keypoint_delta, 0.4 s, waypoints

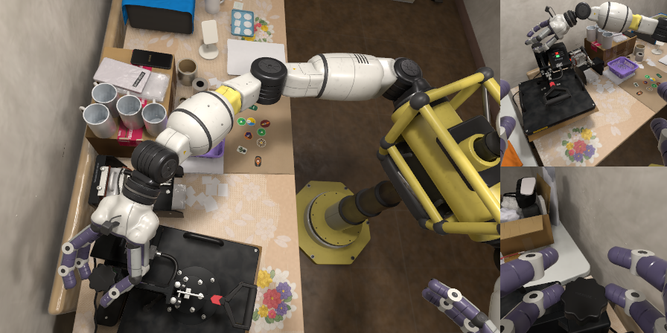R -242 860 -1, -38 41 -83, -91 0 42, 68, tips 29 -47 235, 29 47 234, -29 43 233, -29 -42 233. L 453 644 -114, -73 46 50, 58 6 81, 202, tips 29 117 235, 29 -117 234, -29 -117 234, -29 117 234. Camera 1245, 15 92 36, 99 -16 0

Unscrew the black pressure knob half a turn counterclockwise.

R501499504511502497492502505t500494500i500506500m500494496r500508495 L500500501500500499500499500
